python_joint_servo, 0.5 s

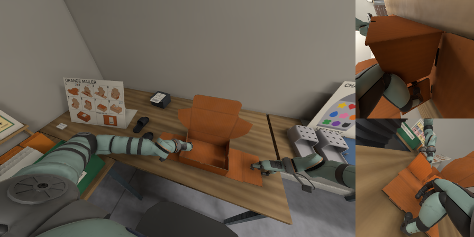R joints 69 62 -107 77 -20 56 42, 437 -244 825, -1 27 -96, -2 96 27, 22, tips 14 14 91, 14 62 91, 5 36 63. L joints 40 52 -68 113 12 -43 6, 469 115 854, 77 13 -62, -11 99 8, 0, tips 13 -30 91, 16 -41 92, 6 -39 51. Torso joints 294. Base. Camera 108 26 1425, 65 25 -71, 33 -94 -3
right.servo_j([1.205, 1.079, -1.872, 1.335, -0.350, 0.969, 0.738])
right.gripper.move(0.022)
right.move_thumb(0.014, 0.014, 0.091)
right.move_index(0.014, 0.062, 0.091)
right.move_middle(0.005, 0.036, 0.063)
left.servo_j([0.689, 0.901, -1.191, 1.974, 0.212, -0.744, 0.111])
left.gripper.move(0.000)
left.move_thumb(0.013, -0.030, 0.091)
left.move_index(0.016, -0.041, 0.092)
left.move_middle(0.006, -0.039, 0.051)
torso.move(0.294)
base.move(0.000, 0.000, 0.000)

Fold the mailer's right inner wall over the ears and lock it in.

right.servo_j([1.103, 1.097, -1.741, 1.273, -0.282, 1.225, 0.551])
right.gripper.move(0.008)
right.move_thumb(0.013, 0.019, 0.090)
right.move_index(0.014, 0.063, 0.091)
left.servo_j([0.673, 0.891, -1.186, 1.955, 0.183, -0.733, 0.114])
left.move_thumb(0.018, -0.052, 0.075)
left.move_index(0.021, -0.024, 0.076)
left.move_middle(0.006, -0.038, 0.052)
